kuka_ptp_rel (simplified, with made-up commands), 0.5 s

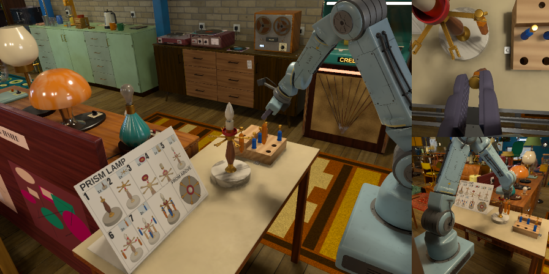R joints -4 26 -35 119 68 39 68, 555 -148 272, 56 10 -82, 18 -98 0, 13. Torso joints 525. Camera 113 850 760, 52 -71 -47, -82 -56 -6

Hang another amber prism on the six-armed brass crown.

PTP_REL {A1 -3.97, A2 1.13, A3 6.68, A4 3.02, A5 2.21, A6 2.49, A7 -13.96}
GRIP(0.0)
SET_torso({t1 1.1})
